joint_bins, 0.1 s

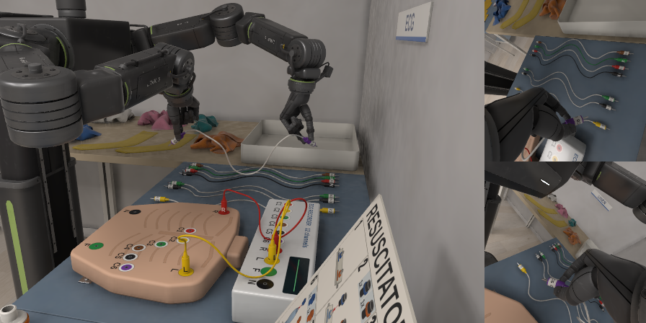R joints 76 50 -77 133 100 -58 -24, 325 -40 210, -1 9 -100, -20 98 9, 2, tips 14 28 104, 13 49 106, 6 37 56, -8 35 49, -18 34 45. L joints 106 12 -120 62 -61 80 15, 609 80 189, 45 -24 -86, 76 -40 51, 2, tips 14 -29 105, 13 -51 106, 5 -37 56, -9 -35 49, -18 -34 45. Torso joints 729. Base. Camera 662 -892 431, -21 93 -30, 98 22 0

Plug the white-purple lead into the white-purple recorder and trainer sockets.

128 128 128 128 128 128 128 0 128 128 128 128 128 128 128 128 128 128 128 128 128 128 128 128 128 128 128 128 128 128 2 128 128 128 128 128 128 128 128 128 128 128 128 128 128 128 128 128 130 126
